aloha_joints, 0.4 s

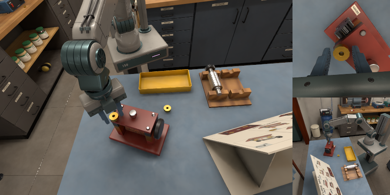R joints 2 40 -26 69 16 74 140, 642 -180 137, 0 -1 -100, -23 97 -1, 39. Torso joints 459. Camera 947 -120 548, -62 11 -77, 32 94 -12
[0.039, 0.695, -0.454, 1.211, 0.286, 1.293, 2.437, 0.36, 0.459]

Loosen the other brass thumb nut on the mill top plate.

[0.086, 0.680, -0.368, 1.215, 0.230, 1.278, 2.071, 0.26, 0.459]
